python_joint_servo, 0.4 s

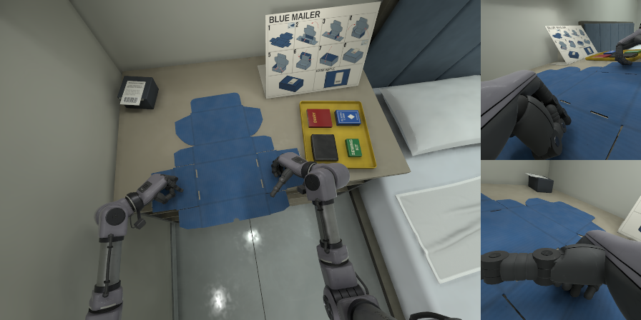R joints -6 4 115 35 -74 -12, 424 -168 818, -6 38 -92, 93 36 8, 39, tips 107 -15 71, 20 38 111, 5 40 109, -10 37 108, -27 39 98. L joints -9 20 110 71 -60 -28, 417 179 823, 2 -58 -81, -82 46 -34, 0, tips 21 -43 80, 20 -44 123, 5 -44 74, -11 -40 66, -27 -37 60. Torso joints 467. Base. Head -9 69. Camera 215 -8 1554, 36 -5 -93, -15 -99 0
right.servo_j([-0.113, 0.067, 2.012, 0.617, -1.289, -0.210])
right.gripper.move(0.039)
right.move_thumb(0.107, -0.015, 0.071)
right.move_index(0.020, 0.038, 0.111)
right.move_middle(0.005, 0.040, 0.109)
right.move_ring(-0.010, 0.037, 0.108)
right.move_little(-0.027, 0.039, 0.098)
left.servo_j([-0.163, 0.341, 1.920, 1.244, -1.039, -0.491])
left.gripper.move(0.000)
left.move_thumb(0.021, -0.043, 0.080)
left.move_index(0.020, -0.044, 0.123)
left.move_middle(0.005, -0.044, 0.074)
left.move_ring(-0.011, -0.040, 0.066)
left.move_little(-0.027, -0.037, 0.060)
torso.move(0.467)
base.move(0.000, 0.000, 0.000)
head.move(-0.150, 1.200)

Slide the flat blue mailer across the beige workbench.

right.servo_j([0.003, 0.057, 1.854, 0.631, -1.273, -0.260])
right.move_thumb(0.106, -0.018, 0.070)
right.move_index(0.020, 0.038, 0.112)
right.move_middle(0.005, 0.040, 0.110)
right.move_ring(-0.010, 0.039, 0.107)
right.move_little(-0.027, 0.040, 0.098)
left.servo_j([-0.091, 0.300, 1.818, 1.224, -1.042, -0.528])
left.move_thumb(0.021, -0.044, 0.080)
left.move_index(0.020, -0.048, 0.125)
left.move_middle(0.005, -0.043, 0.075)
head.move(-0.149, 1.200)
